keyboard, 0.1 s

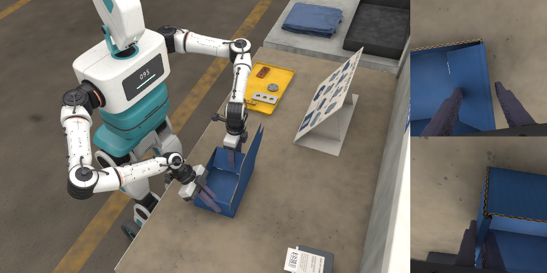R -31 1147 713, 58 78 -25, 39 1 92, 9. L 42 1126 924, -1 100 0, 39 0 92, 62. Base. Camera 1187, -5 73 68, 100 7 0

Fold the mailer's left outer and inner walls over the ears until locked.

R> x9 L> d2 f4 w5 x1
